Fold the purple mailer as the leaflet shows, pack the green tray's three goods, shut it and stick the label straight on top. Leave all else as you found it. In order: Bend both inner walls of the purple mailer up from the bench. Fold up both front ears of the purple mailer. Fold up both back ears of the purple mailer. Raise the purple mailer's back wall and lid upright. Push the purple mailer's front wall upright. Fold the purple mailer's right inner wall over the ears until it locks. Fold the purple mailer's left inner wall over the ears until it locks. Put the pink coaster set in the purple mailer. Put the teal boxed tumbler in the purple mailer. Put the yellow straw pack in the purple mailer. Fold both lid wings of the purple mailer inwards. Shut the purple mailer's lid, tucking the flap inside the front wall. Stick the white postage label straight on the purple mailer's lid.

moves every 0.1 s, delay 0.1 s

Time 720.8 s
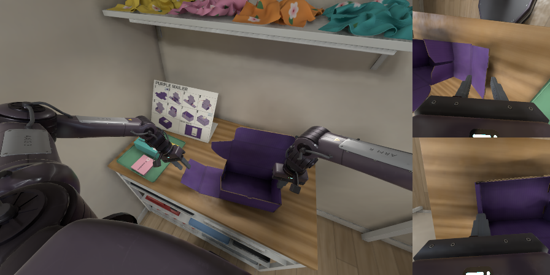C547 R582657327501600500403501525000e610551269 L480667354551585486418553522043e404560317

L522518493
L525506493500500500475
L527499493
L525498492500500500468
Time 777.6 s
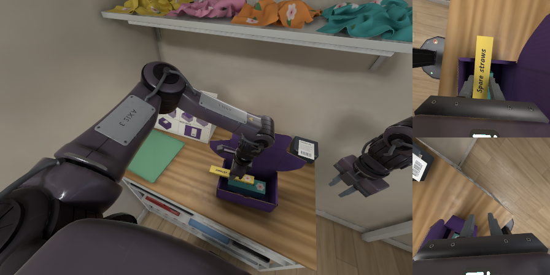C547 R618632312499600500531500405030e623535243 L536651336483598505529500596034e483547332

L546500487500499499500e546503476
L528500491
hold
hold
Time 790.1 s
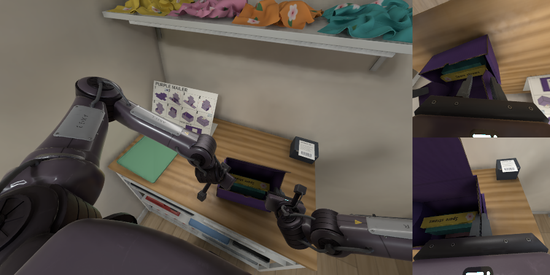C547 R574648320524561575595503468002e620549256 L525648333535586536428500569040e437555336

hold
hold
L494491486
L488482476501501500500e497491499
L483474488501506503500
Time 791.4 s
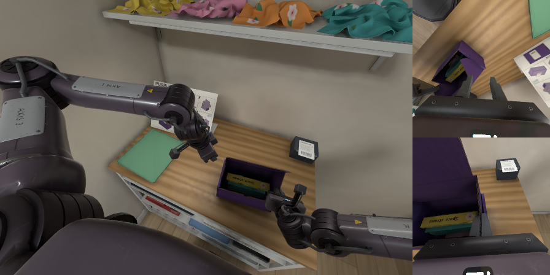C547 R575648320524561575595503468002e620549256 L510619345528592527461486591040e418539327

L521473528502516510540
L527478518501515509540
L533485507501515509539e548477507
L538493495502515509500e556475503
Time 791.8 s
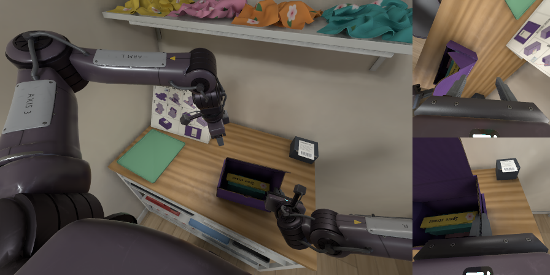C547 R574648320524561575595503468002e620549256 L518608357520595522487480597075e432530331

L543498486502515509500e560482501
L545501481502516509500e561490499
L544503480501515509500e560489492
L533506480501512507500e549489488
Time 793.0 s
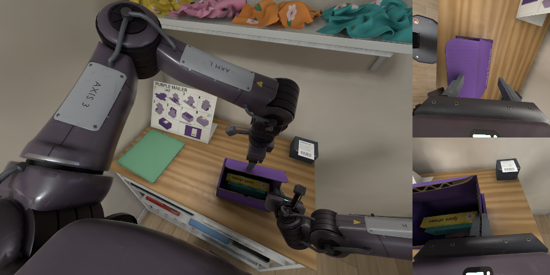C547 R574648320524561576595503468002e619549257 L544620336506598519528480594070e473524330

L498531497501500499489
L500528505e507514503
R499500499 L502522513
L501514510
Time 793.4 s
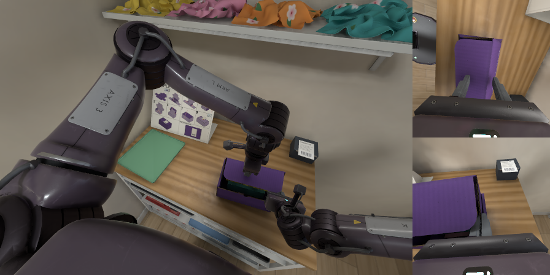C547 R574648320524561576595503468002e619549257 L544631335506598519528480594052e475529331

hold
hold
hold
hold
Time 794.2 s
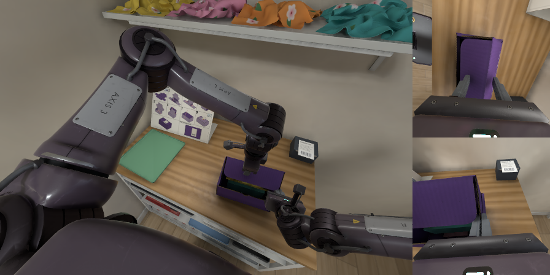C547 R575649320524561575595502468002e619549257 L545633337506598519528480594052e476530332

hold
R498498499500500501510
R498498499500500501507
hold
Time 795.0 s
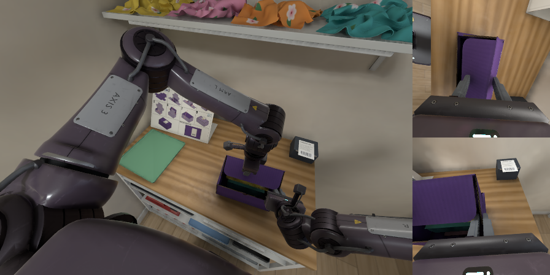C547 R574648320523562575595503468007e619549256 L545634337506598519528480594052e476531332

hold
R498498498
R495490488
R493481477499500500500
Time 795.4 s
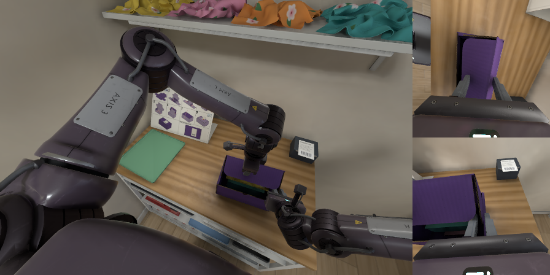C547 R574648319523562575595503468015e620548255 L545634337506598520528479594052e476531332

R501484476495500502500
R512492483490500504500e528521439
R523497490486500504500e523527439
R531499493483500505500 L499501500501500500496
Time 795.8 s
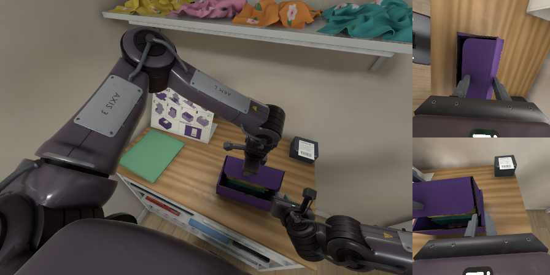C547 R576642311520570568595503468015e629554233 L545634337507598520528479594052e476531332

R531498497482500505500 L498509497505501498500
R529496501482501505500 L496519493511503496500
R527496502481501506500 L495525490515502495508
R524497502482500506500 L495526490515500495500
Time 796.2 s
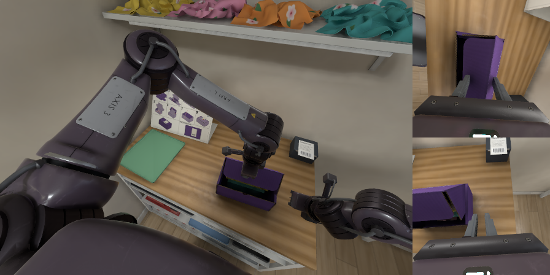C547 R588641310515585550594503467015e630551229 L544638336510596528530471591053e477532332

R514498502488500504500 L496518494510500497500
R504499501495500501500 L498508498
hold
hold
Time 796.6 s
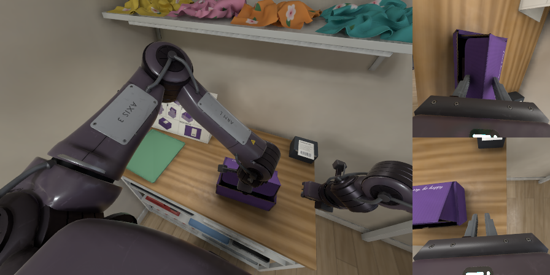C547 R595641311509594534594503466015e629548231 L543645332514590542529456585051e482536331

hold
hold
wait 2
R498500500
R498500501
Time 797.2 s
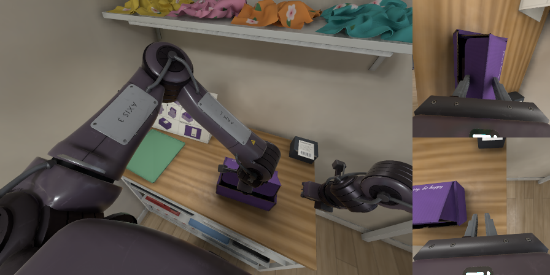C547 R595641311510594534594502466015e629548232 L543645332514590541529456585051e482536331

hold
hold
R506499505504504505500 L497511498508499497500
R513500511508508509503 L496520495512499495511e523516493
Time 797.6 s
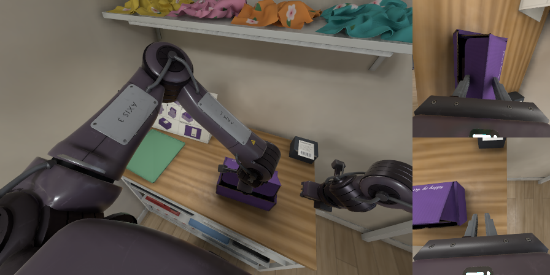C547 R595641311509594534594504466015e629548232 L543646332515589543528455584051e483536331

R515501514511510511500 L496515491502500499500
R512502516512510511504 L497505491489500504520
R510503517512510511500 L496501491483500505500
R509503517512510510500 L494500492482500505520
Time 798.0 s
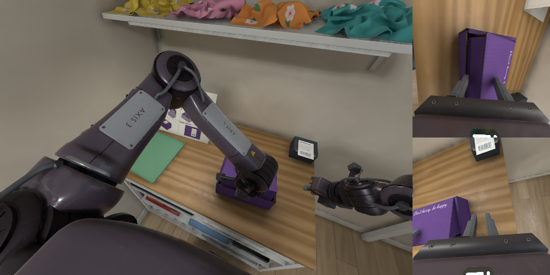C547 R601642318500588548585525455019e630552222 L542651329513591540529457586066e485540331

R509503516512510510500 L494501490482500506500
R510503516512510511500 L495504488482500506500
R512503515512510511500 L495511487481500506500e496509503
R512502516512510511503 L496515489482500506500
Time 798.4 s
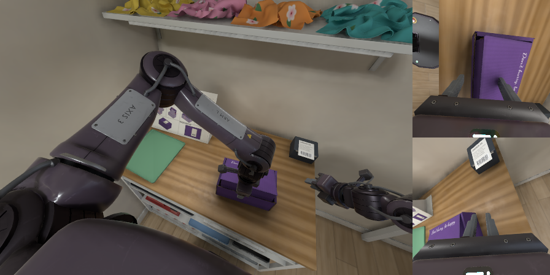C547 R607644326495577564572547449019e631556217 L540652325505599514531485594079e479541333

R511502516512510511500 L497517493489500504500
R510502516512510511504 L498513497495500501500
R510502516512510511500 L499495502
R511502515512510511500 L501476507500500500485
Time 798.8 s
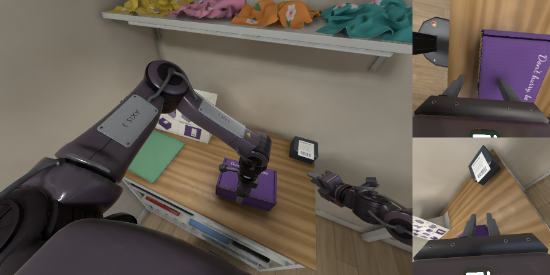C547 R613646334494561579551570450023e630562216 L540657323501600500532500595078e479545334

R511502515511510510500e498512512 L505469516
R511502516511510510503e498511514 L509471524500500500460
R512502516512511511500 L513474531
R512502515512511511500 L515477535500500500460e511489494
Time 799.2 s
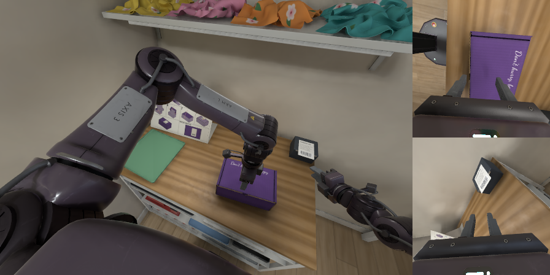C547 R619646341498546589530585457026e630567220 L544644333501600500532500595053e478538333

R512502515512510510500 L516477536500500500460
R512502515512510510500 L515478534
R512502514512510511500 L507487520
R512501514512510511503 L500495506
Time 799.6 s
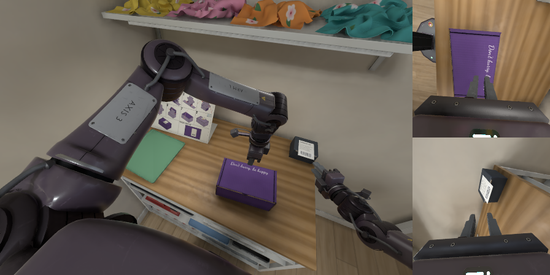C547 R624648347505532595512594468026e627574224 L550636346500600500532500595013e482535330

R512501514511511510500
R512501512510510509500
R507501507507506506500
hold
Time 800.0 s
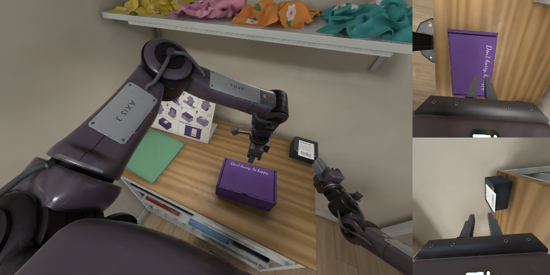C547 R630649353516517597493598484029e622585231 L550636346500600500532500595013e483535330

hold
L499499499
hold
hold
hold
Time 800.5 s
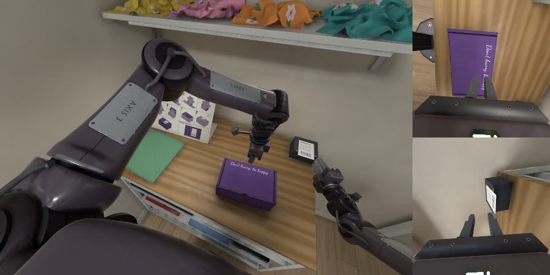C547 R630649353516517597493598484029e622586231 L550636346500600500532500595013e483535330

hold
L498500500
R498498500 L497500500
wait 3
R501512509
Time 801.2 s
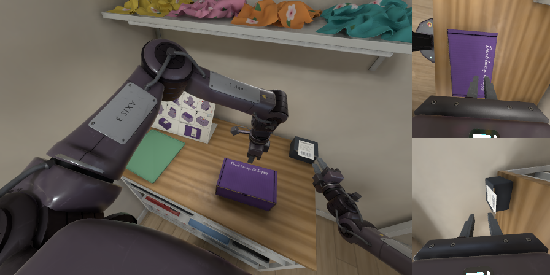C547 R630649354516517597493598484029e622586231 L550636347500600500532500595013e482535330

R503525518
R503528522
R503524521500500500494
R503515520
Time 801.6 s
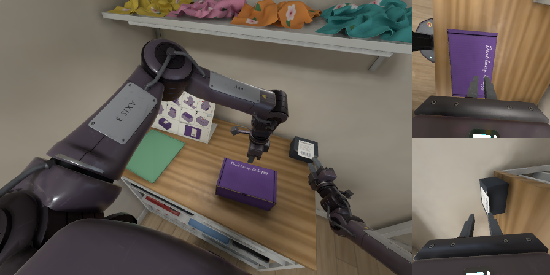C547 R631658361516517597493598484029e615593239 L550636347500600500532500595013e482535330

R502507519500501500488
R502504519
R502503517
R500500510
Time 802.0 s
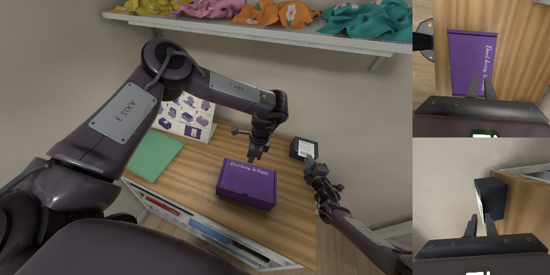C547 R633664371516516597493599485017e600601253 L550636347500600500532500595013e482535330

R499499502
hold
R498497497500500500482
hold
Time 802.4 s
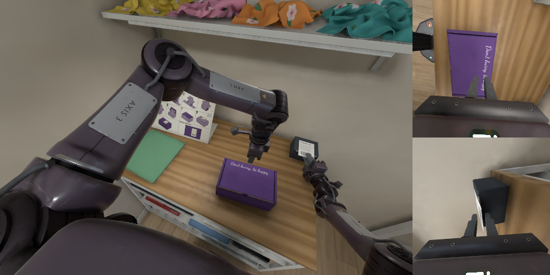C547 R634665373516517597492598484017e598602254 L550636346500600500532500595013e483535330

hold
hold
R498497499
hold
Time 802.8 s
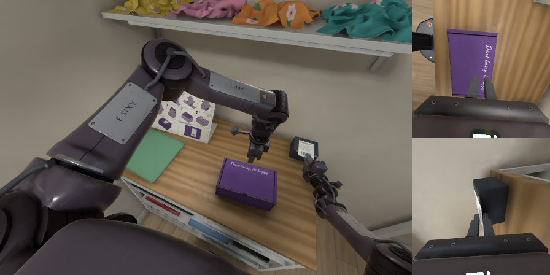C547 R634664373516517597492598484002e598602254 L550636346500600500532500595013e483535330

hold
hold
R498487499 L497500500500499500500
R498474497 L495499500500498500500
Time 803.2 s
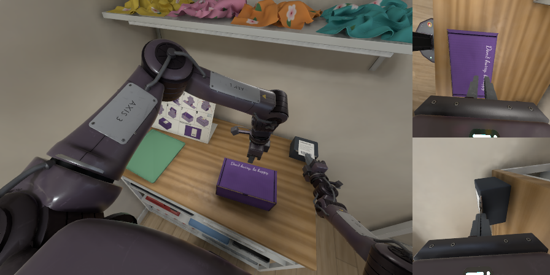C547 R634663373516516597493599485000e602600252 L550636347500600500532500595013e483535330

R496464488 L495498499
R494462478e539468472
R491463474e532469472
R486466473500499500500
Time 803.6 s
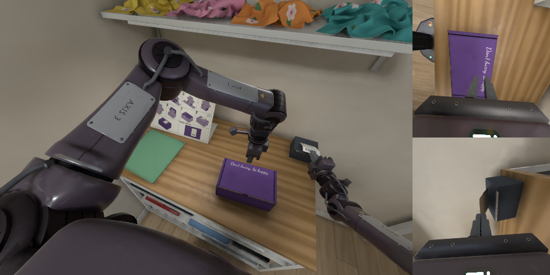C547 R633648367517517597492598484000e619586239 L549636347500600500530500595013e481535330

R475475475
R463486479500498500500
R455494481500497500500
R451498481
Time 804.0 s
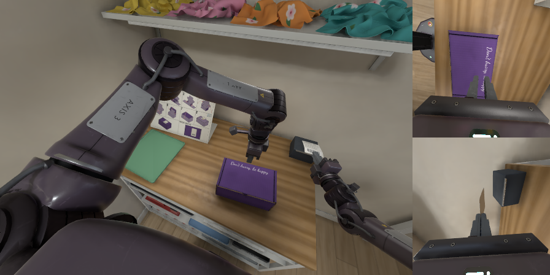C547 R620640356514518597493598483000e624581230 L549636347500600500530500595013e481535331

R449501481501498500500e498505500
R449502481501497500500
R450500483501497499500
R450501482500498500500
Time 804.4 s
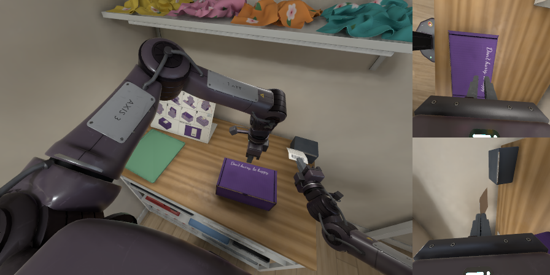C547 R601640349511517598493598484000e624582229 L549636347500600500530500595013e481535331

R449502482500498500500
R449501482500498500500
R448501482500497500500e488515511
R449501482e486517512
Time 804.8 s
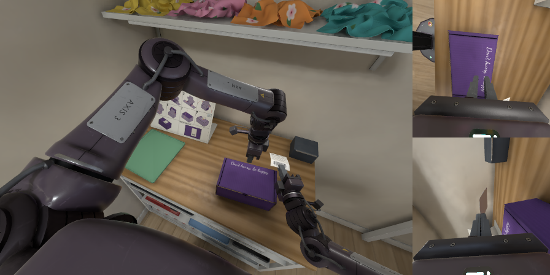C547 R576641340508517598494598483000e619590232 L549636347500600500530500595013e482535331

R449502482501498500500e483521512
R450502482501498500500
R465500487
R485499494500499500500
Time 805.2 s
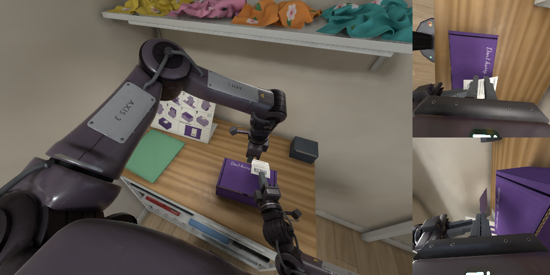C547 R555642332505517598494598483000e612599235 L549636347500600500530500595013e482535331

hold
R501500500 L500500499
hold
hold
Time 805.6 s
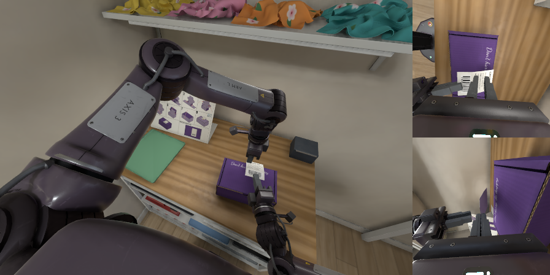C547 R554642332504517598494598483000e612599235 L549636347500600500530500595013e482535331

hold
hold
R499500499
hold
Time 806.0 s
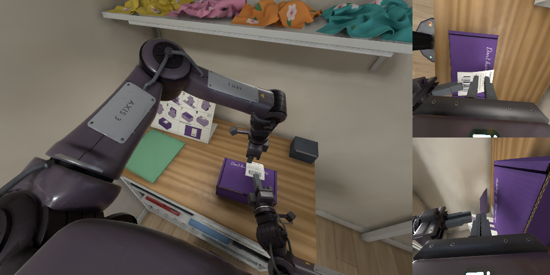C547 R554642332504517598494598483000e612599235 L549636347500600500530500595013e482535331

hold
R497507493
R495516488500500499500 L499501499
R495520488 L504510497
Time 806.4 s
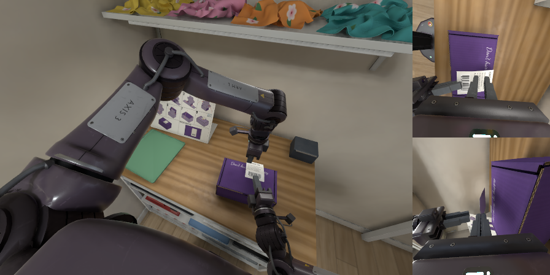C547 R553645330504517598494598483000e611600235 L549636347500600500530500595013e482535331

R496520490 L509521495
R497519492e492508501 L511526495
R498517495e493506503 L512526496
R498509497 L512525495501500500500
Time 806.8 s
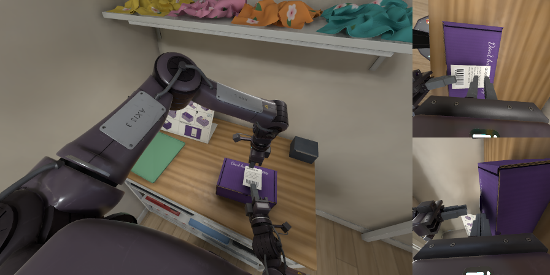C547 R552654327504517598495598483000e608604234 L553645345500600500530500595013e487541330

L510524495
R499500499 L505520496
L500515498
R499499499 L499513500e506509496
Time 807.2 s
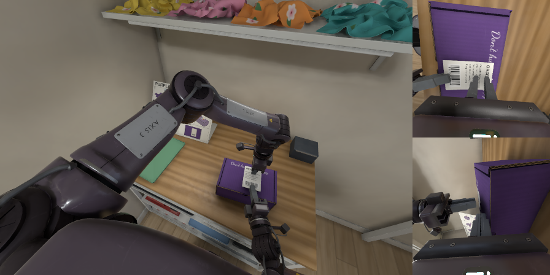C547 R552655326504517598495598483000e607605234 L557655344500600500530500595013e493548327

R499499499500500500510 L499513500500500500500e508508497
R499499499500500500508
L498506499
L498506499
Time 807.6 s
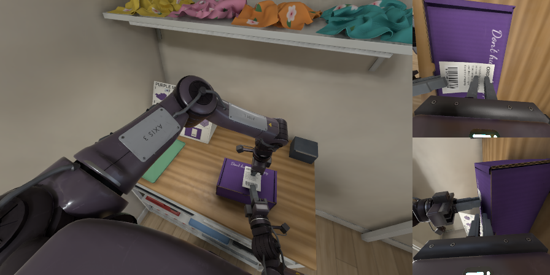C547 R552655327504517599495599484010e607605235 L558658345500600501530499595013e495551327

hold
hold
R500499500500500500506
hold
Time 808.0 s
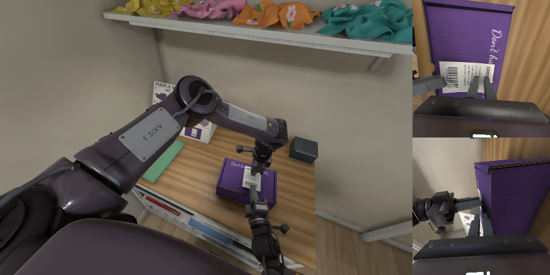C547 R552656327504517598495598483006e607605235 L558658345500600501530499595013e495551327

hold
hold
hold
hold
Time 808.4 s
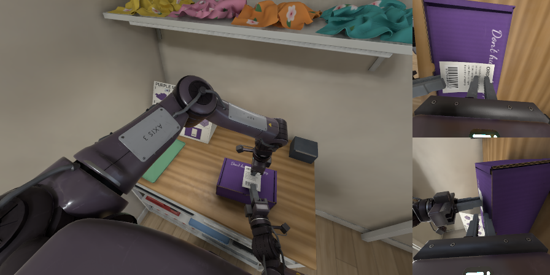C547 R552655327504517599495598484011e607605235 L558658345500600501530499595013e495551327

R499501499
R500501493e501503491
R501500486e502504483
R502500482e503502483
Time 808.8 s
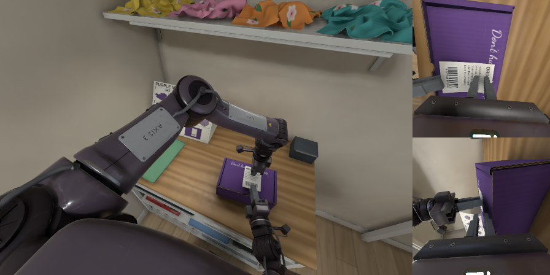C547 R552655325504517599495599484011e608606233 L558658345500600501530499595013e495551327

R505499482e505500481 L498505498
R519494483e514491476 L497498493
R536491483500500500503 L495492487
R543489483 L493493480
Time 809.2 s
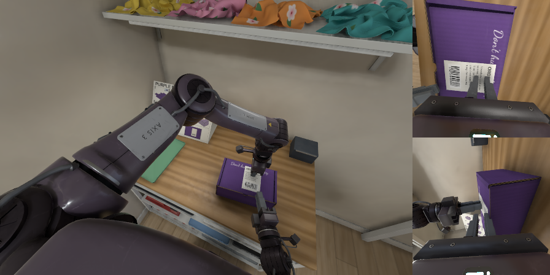C547 R561653316504517598495598483012e614601220 L557657342500600500530500595013e493549327

R543487482501500500525 L491499476
R541486483 L492507483
R542486485500500500540 L495509493
R543486487500500500529e515465478 L497500495
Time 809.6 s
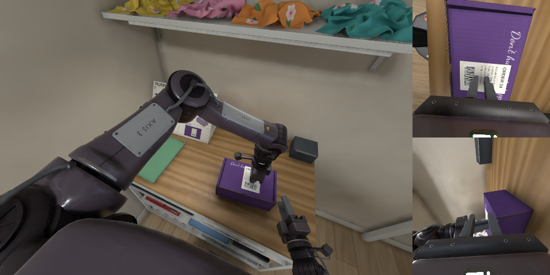C547 R578648310504517599495598484036e621591212 L554658335500600500530500595013e491549329

R543486486500500500537e512465478 L496492491
R543485486 L493494484
R539486486 L491501478
R522491491 L493507484
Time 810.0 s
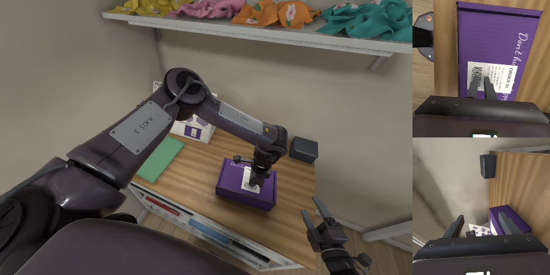C547 R598642304504517598494598483080e626575200 L552657330500600500530500595013e489548330

R506497497 L496510494
L498507499
hold
hold
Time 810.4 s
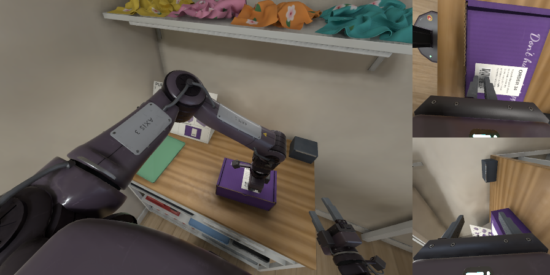C547 R602640303504517598494598483080e627571198 L552659328500600501530499595013e489549331

hold
L497485500e498487500
L494466502500500500516
R498498499 L484461507500500500500
